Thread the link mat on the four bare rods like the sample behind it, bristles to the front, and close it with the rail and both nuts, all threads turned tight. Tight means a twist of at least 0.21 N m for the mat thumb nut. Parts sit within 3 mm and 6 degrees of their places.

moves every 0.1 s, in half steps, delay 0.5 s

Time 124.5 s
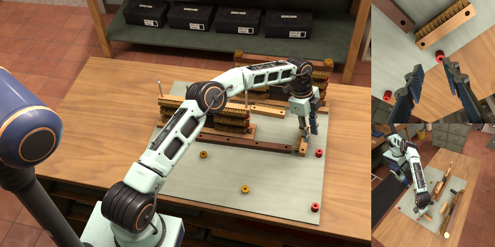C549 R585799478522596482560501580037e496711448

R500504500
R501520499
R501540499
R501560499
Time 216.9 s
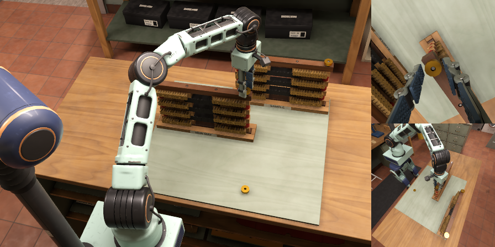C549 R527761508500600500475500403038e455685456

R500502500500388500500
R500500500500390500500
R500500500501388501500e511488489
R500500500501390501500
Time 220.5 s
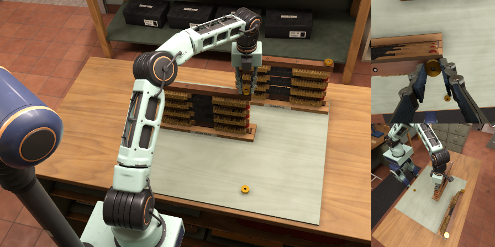C549 R527761508500600500596500471027e460679451

R500500500499614499500
R499500501499614499500
R500500500500616500500
R499500499500616500500e491518514
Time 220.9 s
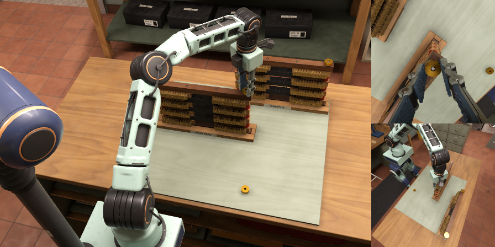C549 R527761508499600500528500404027e457682454

R500500500499616501500
R499500501499612501500
R499500499499600501500e494518511
R499500499499582501500
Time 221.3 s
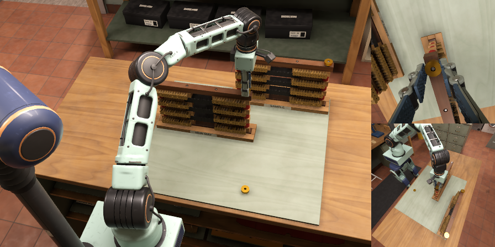C549 R527761508500600500445500416027e454686457

R499500501499566501500
R499500501500548500500
R499500501500526500500
hold
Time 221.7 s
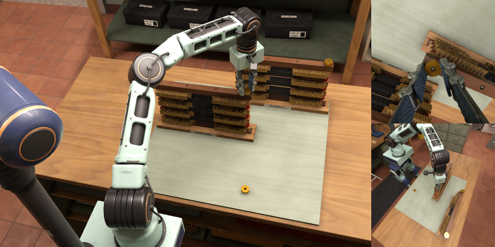C549 R527761508500600500403500475027e452690459

R499500501500502500500
hold
hold
R500500500500472500511
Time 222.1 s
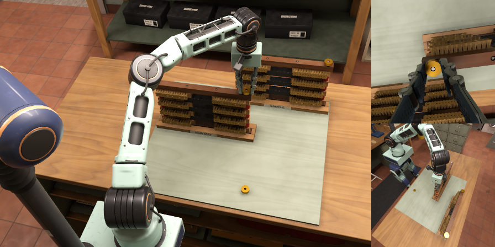C549 R527761508500600500402500519027e452691460

R500500500500440500500
R500500500500416500500e506492494
R500500500500398500500
R501500499500392500500
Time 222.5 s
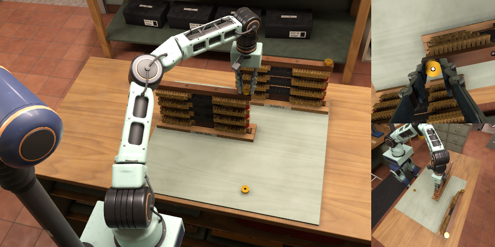C549 R527761508500600500402500521027e452691460

R501500499500390500500e510484490
R501500499500390500500
R500500500500390500500
R500498500500388500500e510486490
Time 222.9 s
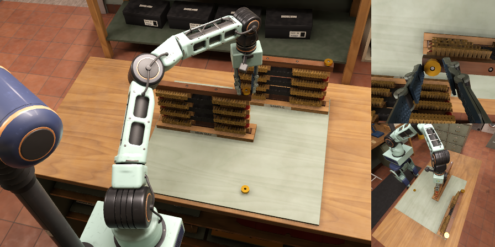C549 R527761508500600500404500473038e453689459

R500500500500388500500
R500500500500390500500
R500500500500390500500
R501500499499390501500e513490490
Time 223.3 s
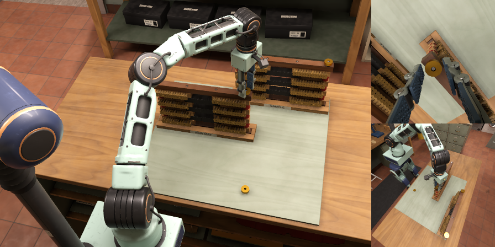C549 R527761508500600500455500411038e455685456

R500500500499390501500
R500500500501388501500
R500500500501390501500
R499500499500390500500e510490490
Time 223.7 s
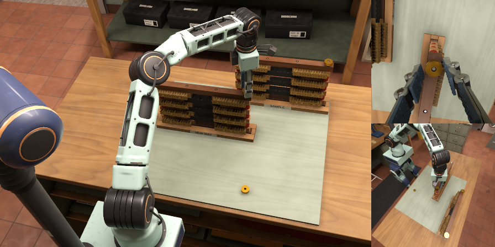C549 R527761508500600500537500407038e458681453

R500500500500388500500
R500500500500390500500
R501500499500392500500
R500500500500388500500
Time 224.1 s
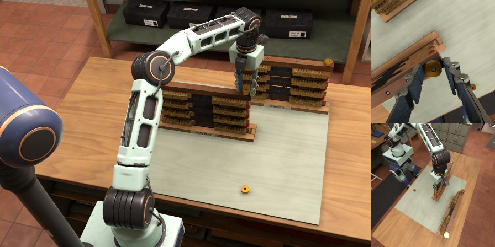C549 R527761508500600500594501465038e461679451

R500500500501390501500e513492487
R500500500501388501500
R500500500500388500500
R500500500500390500500
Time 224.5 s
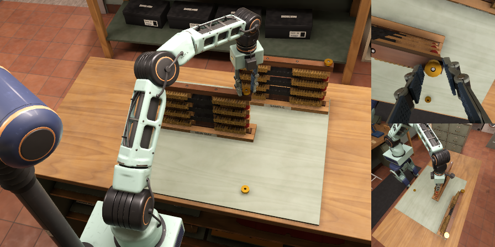C549 R527761508500600500589500546038e464676448

R500500500500392500500
R500500500500408500500e511496492
R500500500500428500500
R500500500500460500500
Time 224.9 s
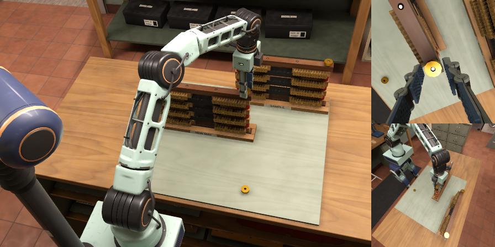C549 R527761508499600500526500597038e468675445

hold
hold
hold
R500500500500530500480
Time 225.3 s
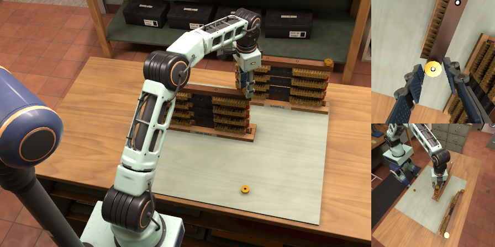C549 R527761508500600500454500589038e470674443

R500500500500560500500
R499500501500586500500
R500500500500606500500e480506514
R500500500500614500500
